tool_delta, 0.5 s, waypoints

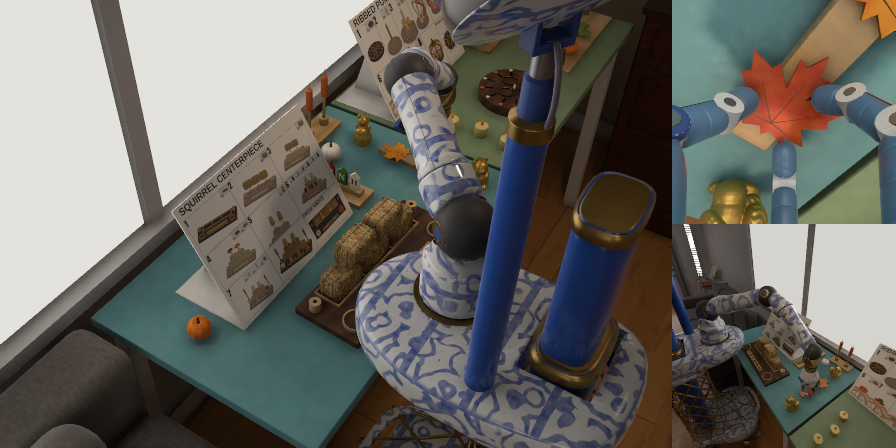R 234 1290 1549, 0 100 0, 49 0 87, 42, tips 0 -27 147, 25 15 147, -26 15 147. Base. Camera 1320, 0 70 72, 100 1 0

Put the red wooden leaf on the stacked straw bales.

R499500485500500501485t500509497i489494496m510494497
